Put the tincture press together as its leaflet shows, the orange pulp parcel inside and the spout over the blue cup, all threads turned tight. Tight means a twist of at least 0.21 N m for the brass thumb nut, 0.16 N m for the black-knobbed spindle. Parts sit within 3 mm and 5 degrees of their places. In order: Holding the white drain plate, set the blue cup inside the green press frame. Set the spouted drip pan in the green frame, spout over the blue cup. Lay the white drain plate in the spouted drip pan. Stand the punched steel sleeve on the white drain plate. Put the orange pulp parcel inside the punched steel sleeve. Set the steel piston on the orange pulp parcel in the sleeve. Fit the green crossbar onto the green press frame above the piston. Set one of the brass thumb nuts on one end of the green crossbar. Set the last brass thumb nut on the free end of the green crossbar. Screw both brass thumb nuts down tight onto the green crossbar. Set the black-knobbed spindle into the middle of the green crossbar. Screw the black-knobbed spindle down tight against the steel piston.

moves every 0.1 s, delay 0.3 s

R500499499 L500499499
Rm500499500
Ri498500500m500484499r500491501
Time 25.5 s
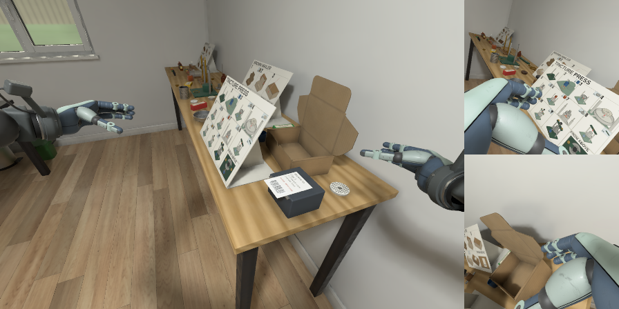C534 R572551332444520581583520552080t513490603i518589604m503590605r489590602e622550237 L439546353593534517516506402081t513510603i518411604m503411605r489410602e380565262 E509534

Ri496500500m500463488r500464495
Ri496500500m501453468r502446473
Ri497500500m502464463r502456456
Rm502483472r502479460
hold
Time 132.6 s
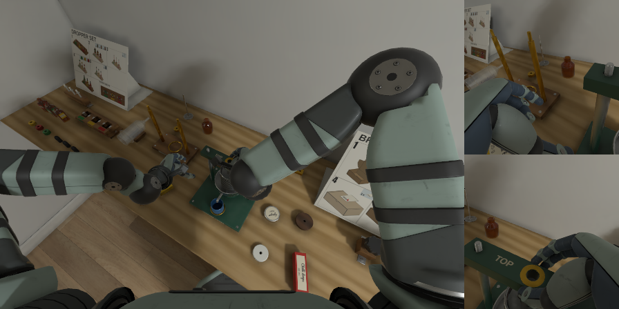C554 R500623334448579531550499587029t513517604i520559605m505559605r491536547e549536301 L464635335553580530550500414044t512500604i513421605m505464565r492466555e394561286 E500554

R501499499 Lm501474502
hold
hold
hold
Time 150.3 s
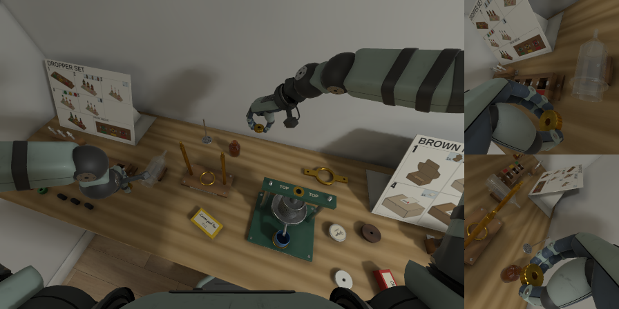C554 R520604353501600500413501550023t513520604i520556605m506555605r491535547e583530290 L417639320500600497560498420023t512479605i521444606m505443605r492464547e390547276 E500554

B459486451
B469489463
B481493477
B493498491
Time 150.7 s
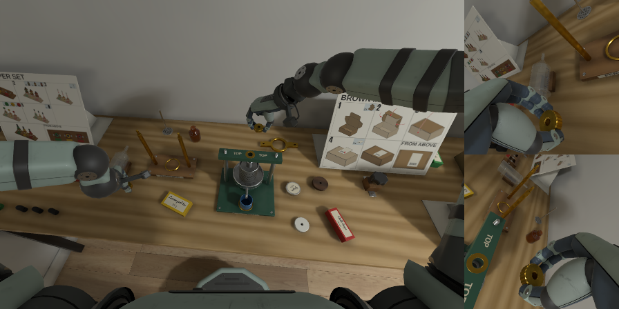C554 R520604354501600500413501550023t513520604i520556605m506555605r491535547e583531291 L417639320500600497560498420023t513479604i520444605m505443605r492464547e391547278 E500554

hold
hold
hold
hold
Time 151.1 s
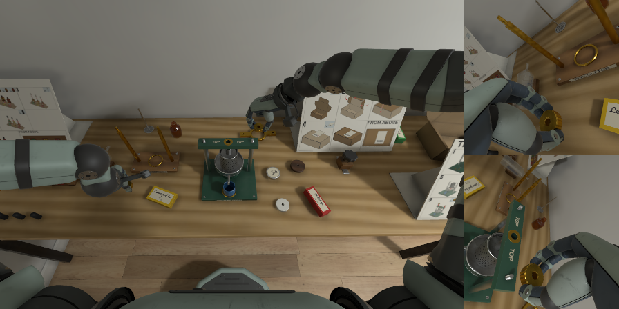C554 R520604354501600500413501550023t513520604i520556605m506555605r491535547e582531293 L417639321500600497560498420023t513479604i520444605m505443605r492464547e390548279 E500554

hold
hold
hold
hold
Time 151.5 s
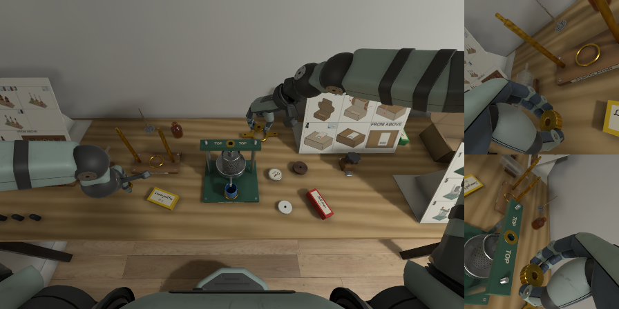C554 R520605353501600500413501550023t513520604i520556605m506555605r491535547e584530290 L417640320500600497560497420023t513479604i520444605m505443605r492464547e392547276 E500554

hold
R499509499 L509492503500503500500
R497518498500499500500 L518484506500506500500
R498520498 L528477512500508500500
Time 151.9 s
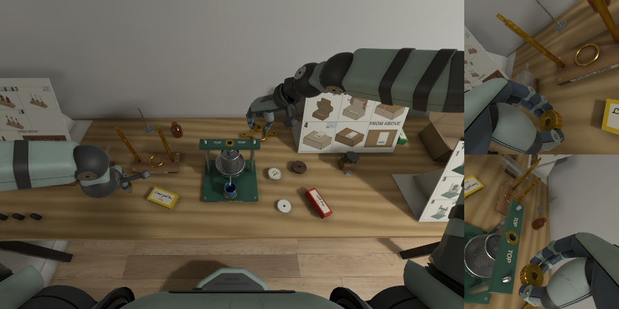C554 R520604353501600500413501550023t513520604i520556605m506555605r491535547e584531291 L417640320500600497560497420023t513479604i520444605m505443605r492464547e392547277 E500554

R498517500 L534473516500510500500
R499510500 L538470518500512500500
L539470518500513500500
L540471518501512500500
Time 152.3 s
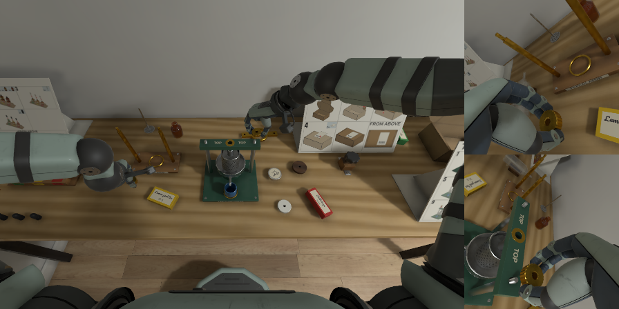C554 R519611354502600500413502549023t513520604i520556605m506555605r491535547e583533293 L424634324500600497553497416023t513479604i520444605m505443605r492464547e396543279 E500554

L540475518501512500500e522489511
L543479521500513500500
L544485522500513500500
L546491522500513500500
